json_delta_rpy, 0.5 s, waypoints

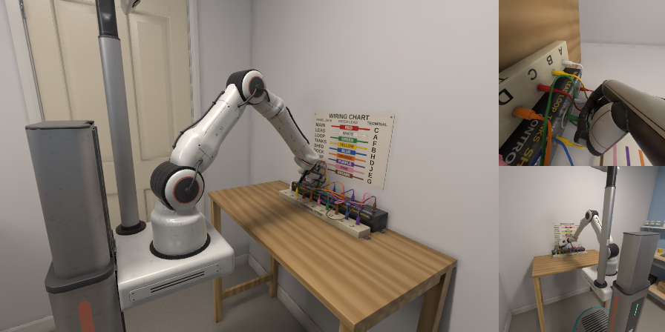R 825 202 108, 82 -8 -56, 11 99 1, 0, tips 24 56 154, 27 76 157, 9 62 93, -14 58 83, -30 58 75. Base. Camera -81 -642 472, 48 84 -24, 87 -50 1

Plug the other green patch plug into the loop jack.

{"arm": {"position": {"x": 0.6, "y": -1.7, "z": -15.1}, "rotation": {"roll": -0.1, "pitch": 0.4, "yaw": 0.0}, "thumb": {"thumb_x": 4.2, "thumb_y": 21.9, "thumb_z": -12.0}, "index": {"index_x": 3.5, "index_y": -20.2, "index_z": -13.1}, "middle": {"middle_x": 0.0, "middle_y": 1.0, "middle_z": -4.0}, "ring": {"ring_x": -1.2, "ring_y": 2.3, "ring_z": -3.2}, "little": {"little_x": 0.0, "little_y": 1.0, "little_z": -3.0}}, "base": {"forward": 0.0, "left": 0.1, "turn_left": 0.0}}
